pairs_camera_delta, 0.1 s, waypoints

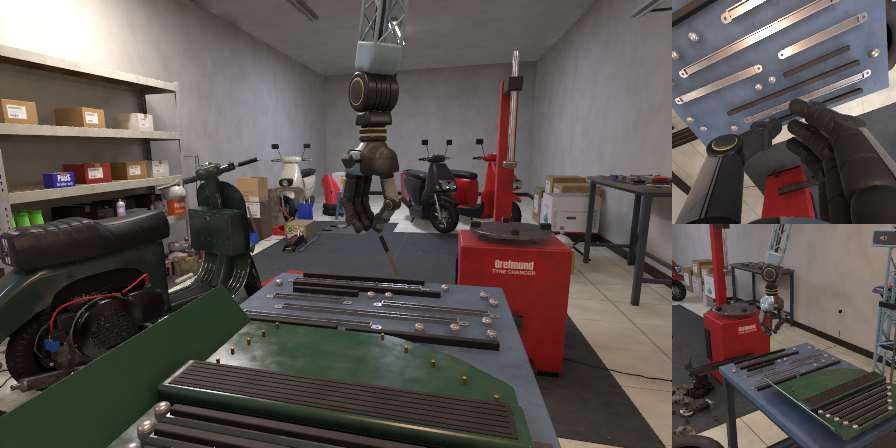R 81 -5 900, 1 98 19, -75 -12 65, 7, tips 0 -15 176, 30 15 178, 0 15 178, -30 15 178. Camera 1142, -2 -98 -18

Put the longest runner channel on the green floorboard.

position x=-29 y=+34 z=-26 rotation rx=+0.3 ry=+16.5 rz=+3.0 grip=-1 thumb thumb_x=+0 thumb_y=+0 thumb_z=+0 index index_x=+0 index_y=+0 index_z=+0 middle middle_x=+0 middle_y=+0 middle_z=+0 ring ring_x=+0 ring_y=+0 ring_z=+0
